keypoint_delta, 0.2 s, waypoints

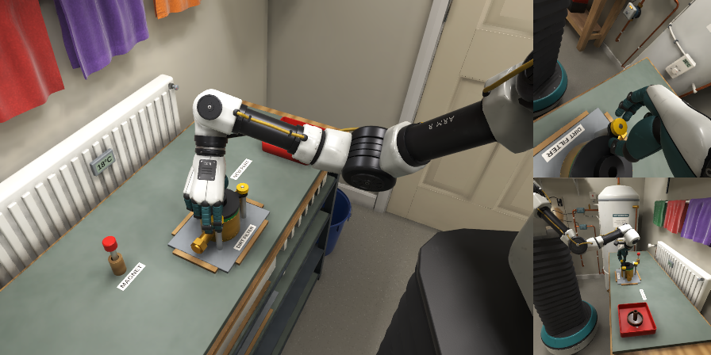R -94 631 563, 0 100 1, -10 1 -99, 35, tips 15 22 124, 24 71 125, 7 72 125, -10 40 66, -21 39 59. Base. Camera 756, 1 67 74, 100 -2 0

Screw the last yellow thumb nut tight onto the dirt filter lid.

R499499500493500504507500495t500500500m500500500r500500500l500500499 B500500500
